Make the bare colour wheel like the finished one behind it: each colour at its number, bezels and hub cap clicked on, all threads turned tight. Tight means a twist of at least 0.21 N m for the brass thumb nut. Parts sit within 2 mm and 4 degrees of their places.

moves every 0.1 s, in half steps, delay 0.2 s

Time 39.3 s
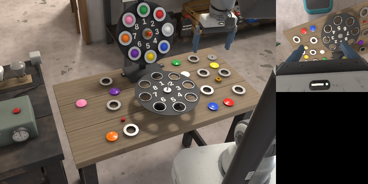C542 R568632459500600500402500482110e593551372

hold
R502508500
R506520501
R512544500500498500500
R520572499500496500500
R526596500500492500500
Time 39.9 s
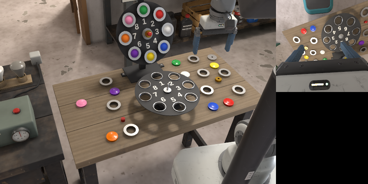C542 R570636459500600500402500482110e593551373

R532608501500490500460
R532614501500486500460
R535616499500486500460
R532616501502484500460
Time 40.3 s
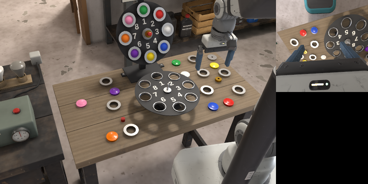C542 R575657459500600499403500475099e591551381

R532616501502484500500
R530612500500486498500
R528606500500488498500
R524590500500490500500
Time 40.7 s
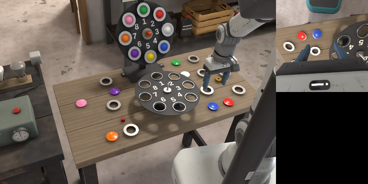C542 R582680460500600500406500465063e589553397

R518574499502494500500
R512554500502496500500
R506536501
R504518501
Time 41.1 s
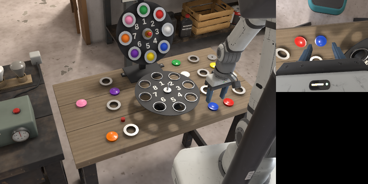C542 R586696460500600500408500461059e589557412

hold
hold
hold
hold
R500502502
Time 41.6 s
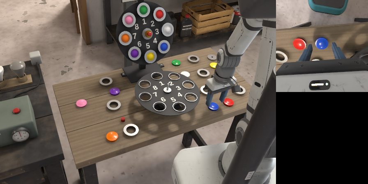C542 R586699460500600500408500460059e589558415

R499508504
R499516504
R500522502
R500522500
R500522500
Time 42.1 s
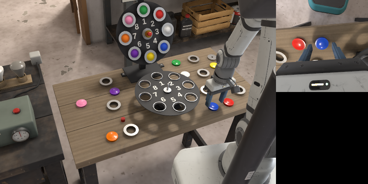C542 R586701460500600500408500460059e589559418

R500516500
R500510500
hold
hold
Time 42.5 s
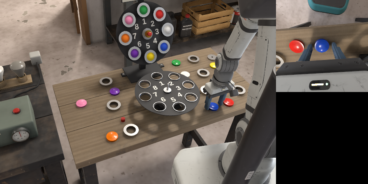C542 R586705461500600500408500460059e588561422

hold
R500500500500500500482
hold
hold
hold
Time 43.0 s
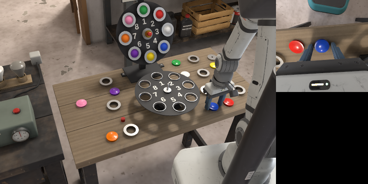C542 R586705460500600500408500460046e588561422

hold
hold
R500498500500500500496
hold
hold
R500500500
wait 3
R500490500
R498476500
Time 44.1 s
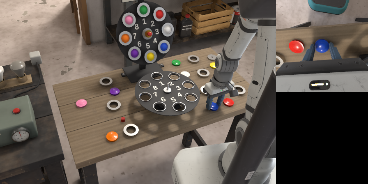C542 R586705461500600500408500460043e588561422

R496452499
R492430499
R482412497
R469408493
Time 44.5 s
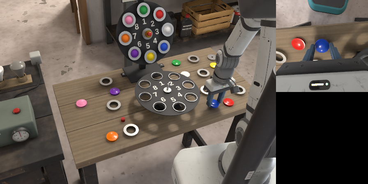C542 R585696460500600500408500460043e589557413

R443420490
R423442487
R413472485
R417494486
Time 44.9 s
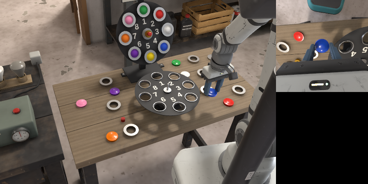C542 R575680458500600501408500460043e587553396

R431508488
R447514490
R467518493
R482516497
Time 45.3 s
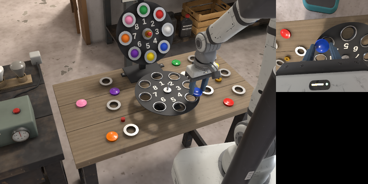C542 R561680456500600500408500460043e584553397

R494510499
hold
hold
hold
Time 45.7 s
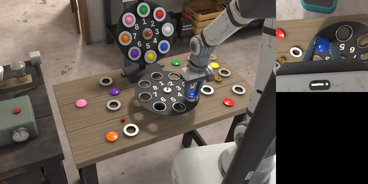C542 R559683455500600500408500460043e582553399

R502506502
R501512504
R500518502
R500516500
R500510500
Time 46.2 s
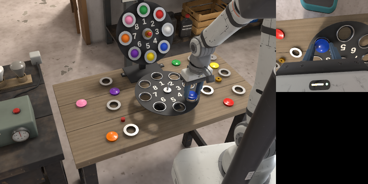C542 R559685456500600500408500460043e582554401

R500506500
hold
hold
hold
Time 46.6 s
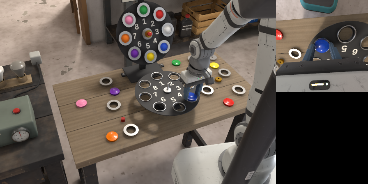C542 R559686456500600500408500460043e581554402

R500500500500500500510
R500500500500500500509
hold
hold
R502492500
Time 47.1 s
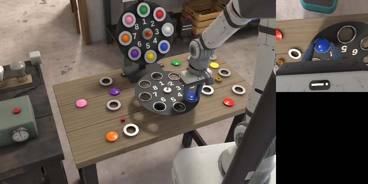C542 R559687456500600500408500460052e581554402

R506482503
R527476508
R556478514
R588490521
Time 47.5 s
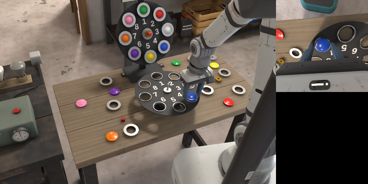C542 R561684456500600500408500460052e582554400

R606508524
R611524527500500498506
R613534527
R607542526
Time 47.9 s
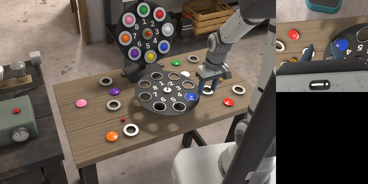C542 R580684461499600500408499460052e588554402

R598548523
R580552520
R558550515
R535544509
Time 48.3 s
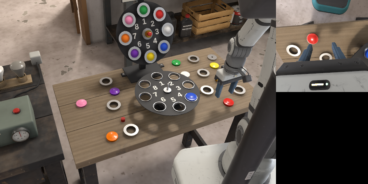C542 R599693466499600500408499460058e595557413

R518532505
R506520501
hold
hold
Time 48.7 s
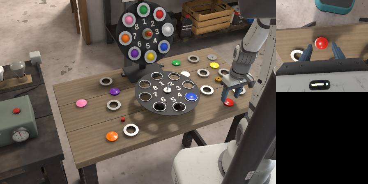C542 R604700467500600500408500460058e597561421

hold
R502508500
R502514500
R502520500
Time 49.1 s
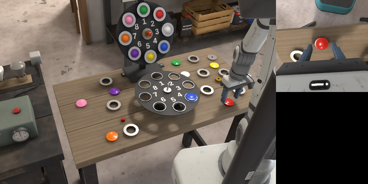C542 R604701467500600500408500460058e597561421

R500516500
R500512500
R500508500
hold
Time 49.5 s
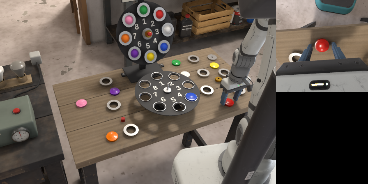C542 R605704467500600500408500460058e598563424

hold
hold
R500500500500500500482
hold
hold
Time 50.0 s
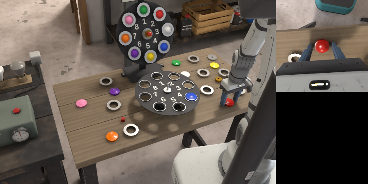C542 R605705467500600500408500460058e598563425

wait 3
R500498500500500500496
hold
hold
R500500500
hold
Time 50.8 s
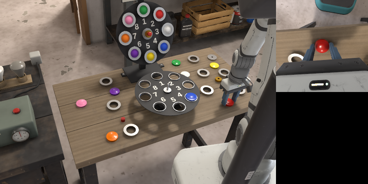C542 R605705467500600500408500460043e598563425

R500498500
R500488500
R498472502
R487448504
R475428508
R451420515
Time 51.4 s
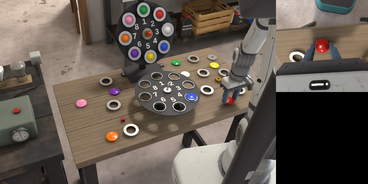C542 R604700468500600500408500460043e597561420

R430424524
R410440533
R400456536
R395474539
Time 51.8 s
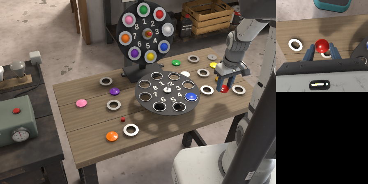C542 R591685472501600500408501460043e591556410

R391484538
R389492540
R391496540
R397500537500500502500
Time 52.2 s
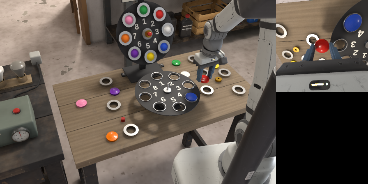C542 R569681479501600500408501460043e583558413

R406502535
R421506529
R438510521
R461512515
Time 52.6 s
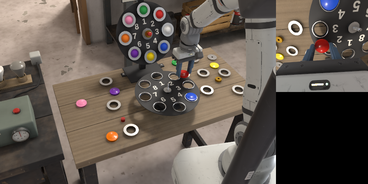C542 R550681486501600500408500460043e575562420

R478510509
hold
R498502500
hold
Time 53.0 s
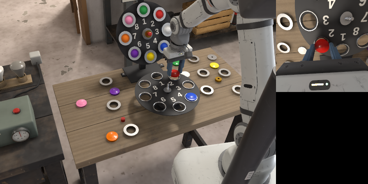C542 R545683488500600500408500460043e572564422

hold
hold
R504502503
R506502503
R506506503
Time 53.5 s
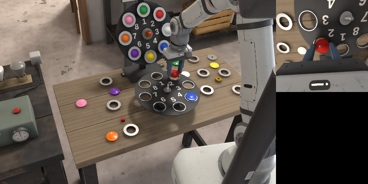C542 R545683488500600500408500460043e572564423

R502510500
R500514498
R500516498
R500510500
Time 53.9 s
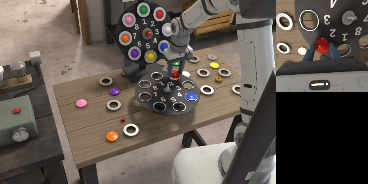C542 R546685489500600500408500460043e572564424

R500506500
hold
hold
hold
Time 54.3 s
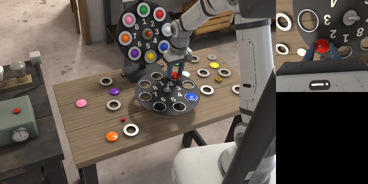C542 R546687489500600500408500460043e572565425

R500500500500500500510
R500500500500500500509
hold
hold
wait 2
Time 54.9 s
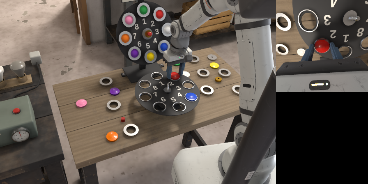C542 R546687489500600500408500460052e572565425

R502492500
R506482503
R525472512500496500500
R552472528502486500500
R578484548502472502500
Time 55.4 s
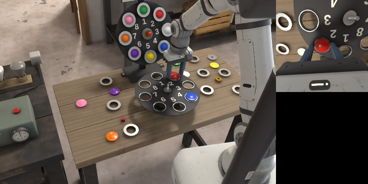C542 R546684489500600500408500460052e573564423

R587500565504458503500
R579520582506448503506
R559534596506440503500
R529542603505438505500
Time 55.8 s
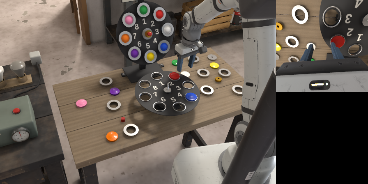C542 R561682499498600501419499441052e580566429

R498546609505436505500
R473544603505442505500
R456542595503448505500
R450538578503460505500
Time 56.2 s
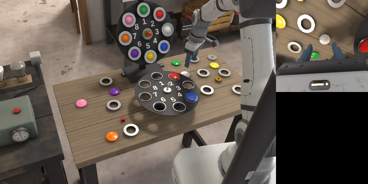C542 R566690520493600503451499413058e580578446

R453534560504472503500
R464526539502484500500
R478518525
R490512513
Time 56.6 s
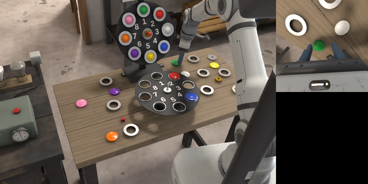C542 R557698534491600502474500403058e576590456

R495506503
hold
hold
hold
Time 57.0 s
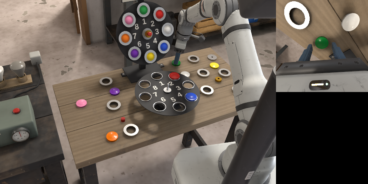C542 R555700537491600502475500403058e575593457

R500506500
R502516500
R502522500
R502520498
R500514498
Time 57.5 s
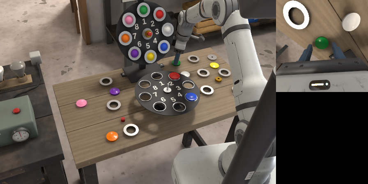C542 R555702537491600502475500403058e575594458

R500508500
R500504500
hold
R500498498500500500482
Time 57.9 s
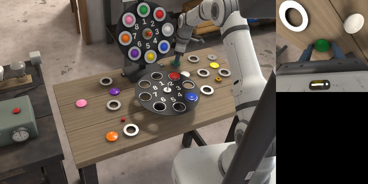C542 R555705537491600502475500403058e575595459

R500498500
hold
hold
hold
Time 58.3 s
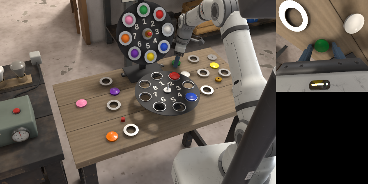C542 R555705536491600502475500403051e575595459

hold
hold
R500500500500500500496
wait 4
R503488494
R508476485
R522460463500506500500
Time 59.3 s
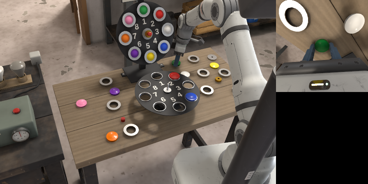C542 R555705536491600502475500403043e575594458

R533454438500514500500
R541448417500522500500
R543450403500530500500
R534452396500536500500
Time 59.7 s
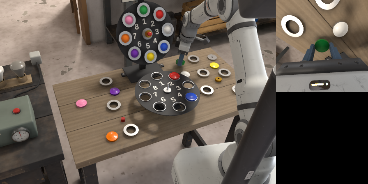C542 R561696526491600504467500405043e578582449

R522452392498540500500
R500450393498544500500
R477452397498546500500
R444454413498546500500
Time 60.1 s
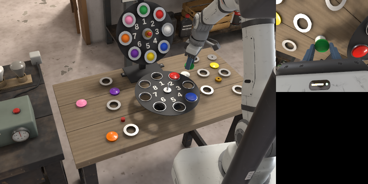C542 R565686505492599506443500418043e582567431

R419460431500546500500
R398470453500544502500
R387480469500540502500
R389490486498536502500
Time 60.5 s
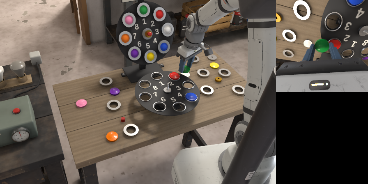C542 R551678490494599508420501440043e577560417

R396504495498530502500
R417518500500522502500
R439526501500514500500
R465526503
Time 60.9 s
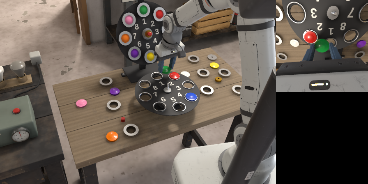C542 R531679488496600509409500458043e568562418

R484520502
R496512501
hold
hold
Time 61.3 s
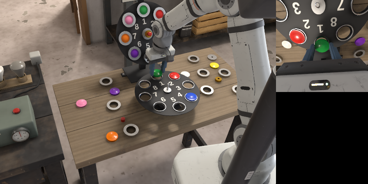C542 R526683488496600509408500460043e565565421

hold
R502504500
R502510502
R502514502
R500514500
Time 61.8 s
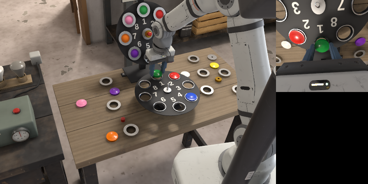C542 R526684488496600509408500460043e565565422

R500510498
R500506498
R500502500
hold
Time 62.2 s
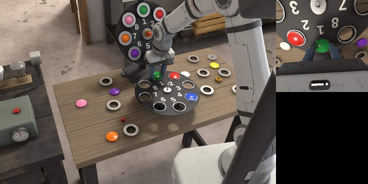C542 R526686488496600509408500460043e564566423

hold
R500500500502500500510
R500500500502500500509
hold
hold
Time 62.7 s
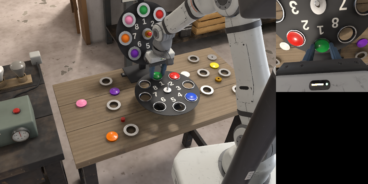C542 R526686489496599509408500460050e564566423

R500496500
R502486500
R506474503
R522458515498500500500
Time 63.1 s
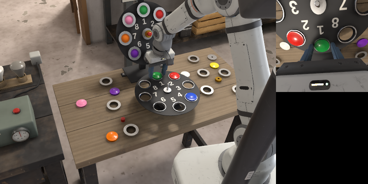C542 R526685489496599510408500460052e564566422

R542450528
R568462546496500499500
R585484555494500497506
R594506564494500497500
